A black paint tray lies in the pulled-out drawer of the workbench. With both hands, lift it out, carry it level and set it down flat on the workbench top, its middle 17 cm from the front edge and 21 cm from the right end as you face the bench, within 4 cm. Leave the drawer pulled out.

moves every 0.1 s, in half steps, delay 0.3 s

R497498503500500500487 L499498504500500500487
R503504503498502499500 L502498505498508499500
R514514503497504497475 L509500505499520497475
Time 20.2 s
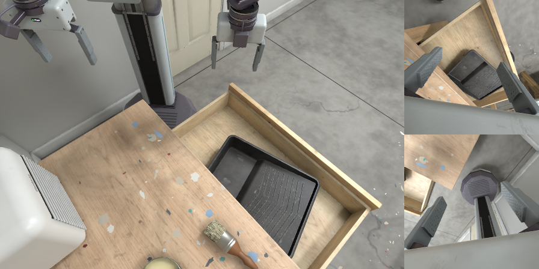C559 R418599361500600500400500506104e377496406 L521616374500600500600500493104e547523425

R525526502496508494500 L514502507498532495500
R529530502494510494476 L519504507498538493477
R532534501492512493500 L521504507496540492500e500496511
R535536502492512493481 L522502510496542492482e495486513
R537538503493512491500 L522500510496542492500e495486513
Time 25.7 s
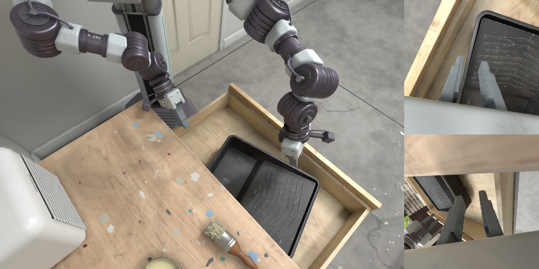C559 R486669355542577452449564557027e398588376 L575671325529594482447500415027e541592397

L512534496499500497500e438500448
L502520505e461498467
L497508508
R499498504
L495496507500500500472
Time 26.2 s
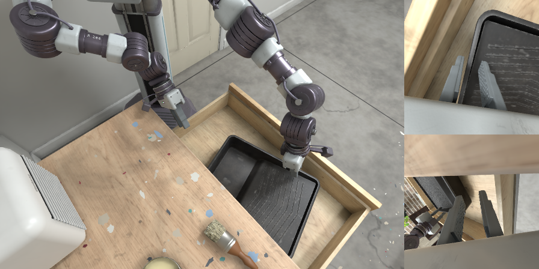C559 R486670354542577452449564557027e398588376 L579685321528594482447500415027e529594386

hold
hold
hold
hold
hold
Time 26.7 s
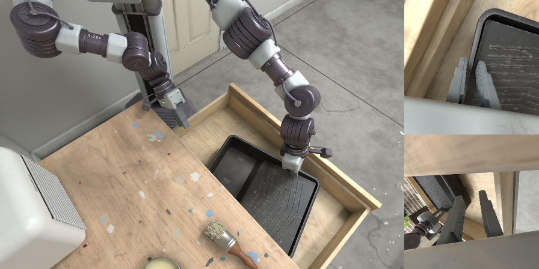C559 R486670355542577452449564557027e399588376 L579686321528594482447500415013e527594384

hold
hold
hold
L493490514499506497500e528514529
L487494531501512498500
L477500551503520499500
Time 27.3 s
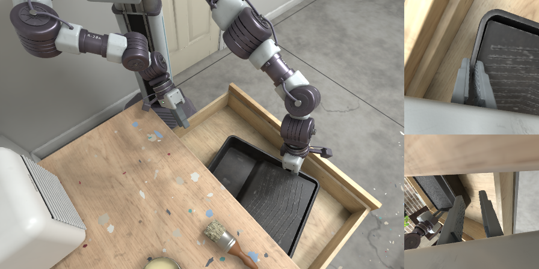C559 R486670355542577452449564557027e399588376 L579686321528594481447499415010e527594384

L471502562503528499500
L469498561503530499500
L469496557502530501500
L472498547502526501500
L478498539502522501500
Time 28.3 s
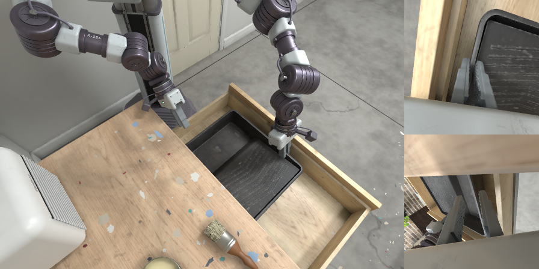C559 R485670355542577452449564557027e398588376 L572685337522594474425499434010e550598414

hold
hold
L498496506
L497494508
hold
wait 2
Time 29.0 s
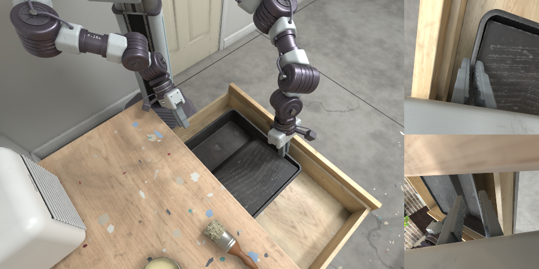C559 R486670355542577452449564557027e398588376 L571685338522594474425499434010e550598414

R505524493500502500500
R511548483
R520562475
R521556471
R519544477
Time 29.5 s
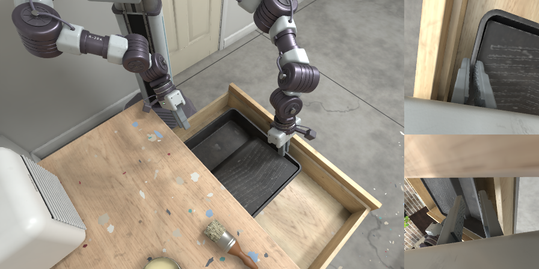C559 R486672354542577451450564558027e399589376 L571685338522594474425499434009e550597415

R514530484
R508514490
hold
hold
R497498503500500500473
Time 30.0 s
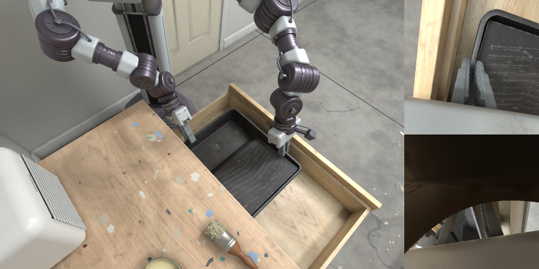C559 R491684348542577451450564558027e405596381 L571685338521594474425499434009e551597415

hold
hold
R499498502
L499498502
hold
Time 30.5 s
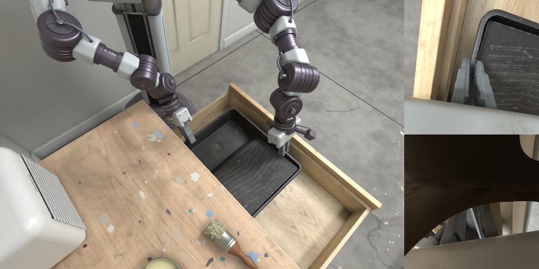C559 R491684348542577451450564558016e405597381 L571685338522594474425499434009e550597415

hold
hold
R496484511 L499482515
R494470521 L498468525
R491454531e481492489 L493454536
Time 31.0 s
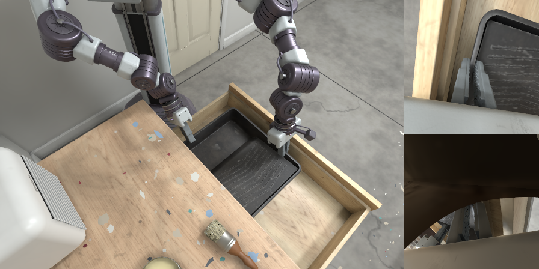C559 R491684348542577451450564558010e406597382 L571685338521594474425499434009e550597414

R485450537e474500489 L488450540
R481448536e472498488 L483446541
R478446532 L481446536
R481440529 L483438530
R484430528 L485430529
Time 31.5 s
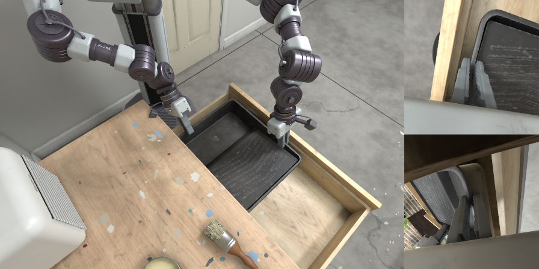C559 R490676353542577452450564558010e402595379 L570677344521594474425499434009e554593420

R482418532 L484416533
R477408534 L479406535
R473408533 L475404535
R470414530e500440487 L470410532
R472430524e500436489 L472428524e508462503
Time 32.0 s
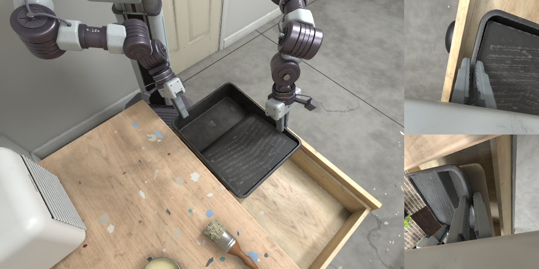C559 R485661360542577451450564559010e398590376 L565662351521594474425499434009e559584427

R478450515e502442494 L478450515e505464498
R486466510e502452494 L486466510e504466495
R487474508e501458496 L488474509e502474494
R487474508e503472499 L487472506e499474496
R487476508e500464500 L488474509e500478494
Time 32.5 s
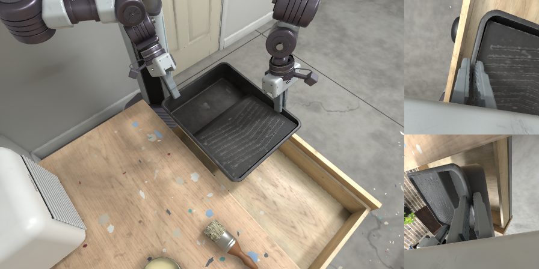C559 R480644365542577451450564558010e398576374 L560645356522594474425499434009e561573430

Re502474501 L492482506e499488496
R494492504 Le499494496
hold
hold
hold
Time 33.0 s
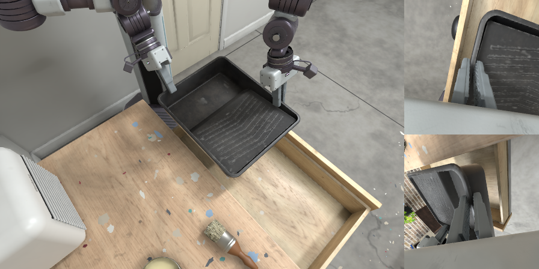C559 R478639367542577452450564559010e397568373 L558640357522594474425499434009e561568430

L499496504
hold
hold
R497498503 L499496502501500498500
hold
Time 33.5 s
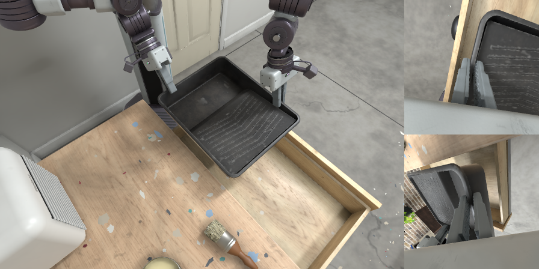C559 R478639367542577452450564559010e398567373 L558640357522594474425499434009e561568430

hold
R493496502 L494496500
R475494493 L476494491
R454492481 L454492481
R429492468 L429490466
R412494456 L412492456
R401496450 L402494448e458450404
R396498446 L396496446e448436401
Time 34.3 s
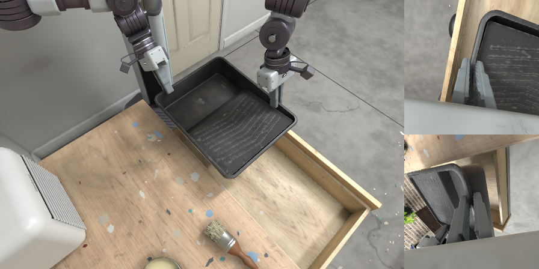C559 R474639365542577452450564559010e393567372 L554640356521594474425499434009e560567427

R395496443 L395494443e435430396
R395498443 L396496446e426448397
R394498441 L395498443e419464399
R394500439 L396500441e414478403
R395502439 L396502439e404482406
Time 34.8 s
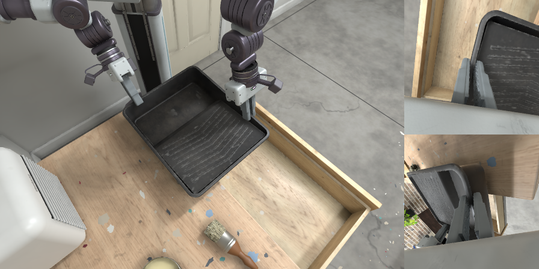C559 R451638352543577452450564559010e365568369 L532639343522594474425499434009e550555406

R395504437 L397502438e399478415
R402504437 L403502438e398484423
R412506438 L413504439e403496433
R430510447 L432510448
R445516457 L447514458
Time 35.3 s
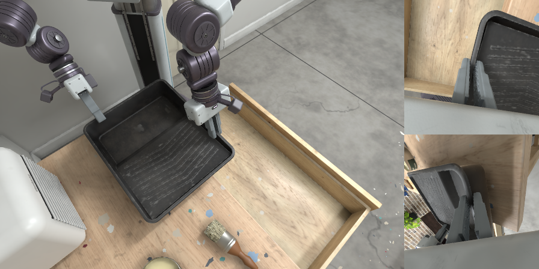C559 R427639337543577452450564559010e336572376 L507640328522594474425499434009e530549384

R465520473 L467520473
R481522487 L483522488
R492518497 L496518501
hold
hold
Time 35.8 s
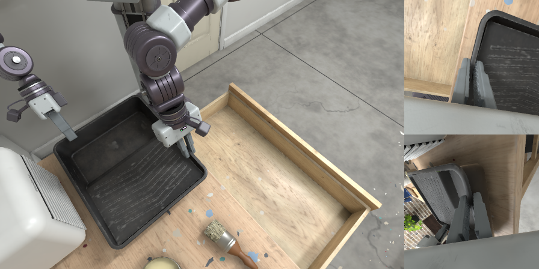C559 R411642325543577452451564558010e324575382 L491643315522594474425499434009e513550373

hold
R499504502503500499519 L501500503503502499519
hold
hold
R501498503500500500500 L499498504503500499500
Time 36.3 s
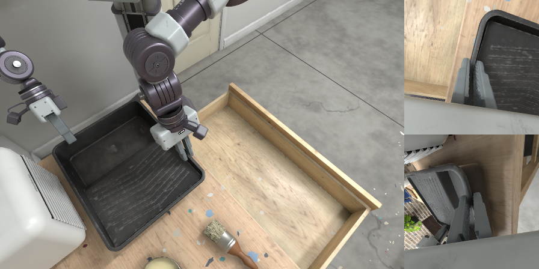C559 R410644324542576451450565557010e324576383 L490645315522594473425498434009e512551372

R501496504 L499496504
hold
R499496504 L499496504
R490478511 L495474509
R480452525 L488444515
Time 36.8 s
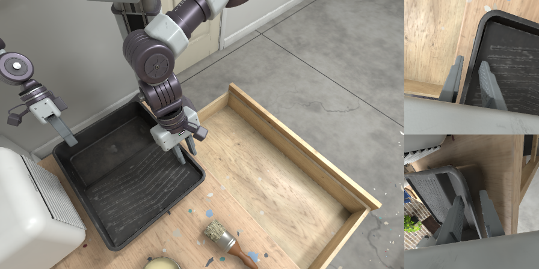C559 R410645324542577451450564558029e324576383 L490646315522594474425500434028e512551372

R471420534 L482408519e492440512
R469402538 L482390521e485418518
R474400531 L485388518e477410522
R483410524 L491402514e477420524
R492438512 L495434507
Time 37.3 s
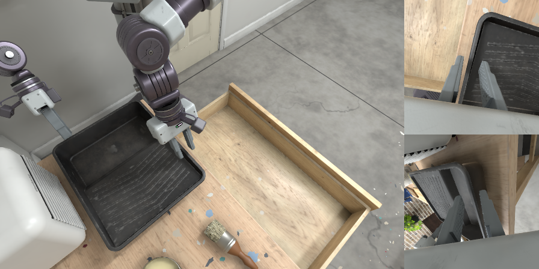C559 R407638328542577451450564558029e320571385 L489637317522594474425500434029e512545374

R496470505
L501494503
hold
hold
hold
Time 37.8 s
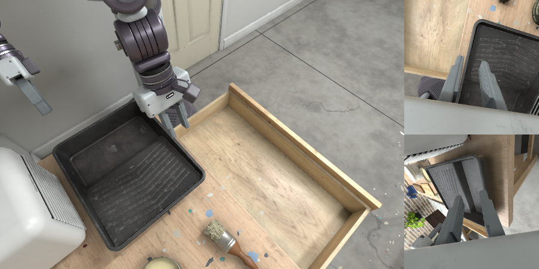C559 R403620333542577451450564558029e316559388 L486617319522594474425500434028e509530379

hold
R503498503 L501500503
hold
hold
hold
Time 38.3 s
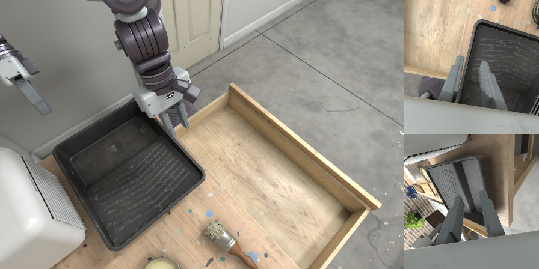C559 R403620332542577451450564558029e316559388 L487618319522594474425500434028e509530379

hold
hold
L499498502
hold
hold
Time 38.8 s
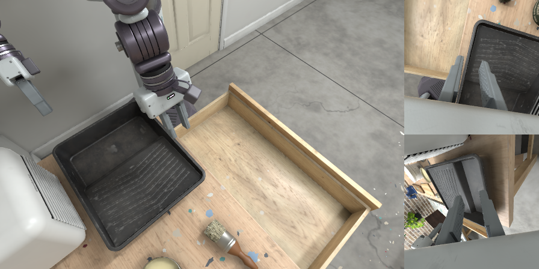C559 R403620332542577451450564558029e316559388 L487618319522594474425500434028e510530379

hold
hold
hold
hold
hold
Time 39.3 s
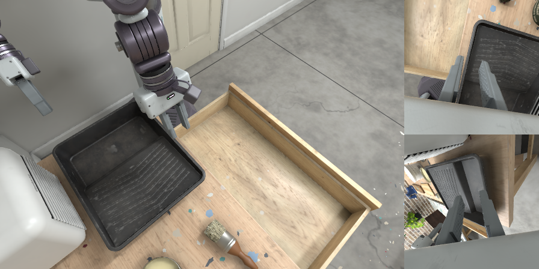C559 R403620332542577451450564558029e316559388 L487618319522594474425500434028e510530379

done
